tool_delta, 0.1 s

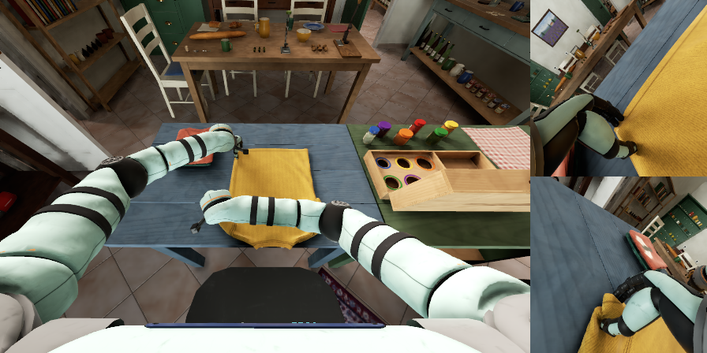R -172 580 263, 0 100 0, -50 0 87, 37, tips 12 14 104, 18 64 106, 4 64 105. L -113 580 524, 0 100 1, -14 1 -99, 36, tips 12 -15 105, 18 -64 106, 3 -63 105. Base. Head 0 50. Camera 1394, 1 82 57, 100 -1 0

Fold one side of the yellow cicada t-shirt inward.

R499498503500500500492t500504500i500494500m500495500 L500504503500500500491t500495500i500506500m500505500 E500500
